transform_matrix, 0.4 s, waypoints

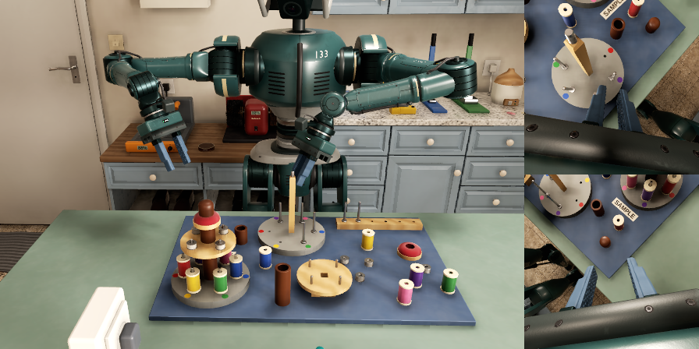R 382 -313 190, 27 39 -88, 82 -57 0, 45. L 377 -12 143, 26 -43 -87, -86 -52 0, 18. Base. Camera 1435 -65 643, -91 -3 -42, -3 100 -1
right matrix: 0.506 0.819 0.269 0.382 0.720 -0.573 0.392 -0.313 0.475 -0.004 -0.880 0.190; gripper: 0.045
left matrix: 0.445 -0.857 0.260 0.377 -0.743 -0.515 -0.428 -0.012 0.500 -0.003 -0.866 0.143; gripper: 0.018
base: 0.000 0.000 0.000

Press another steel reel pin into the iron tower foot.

right matrix: 0.506 0.819 0.269 0.382 0.720 -0.573 0.391 -0.313 0.475 -0.004 -0.880 0.190
left matrix: 0.498 -0.819 0.287 0.364 -0.710 -0.574 -0.408 0.075 0.498 -0.001 -0.867 0.168
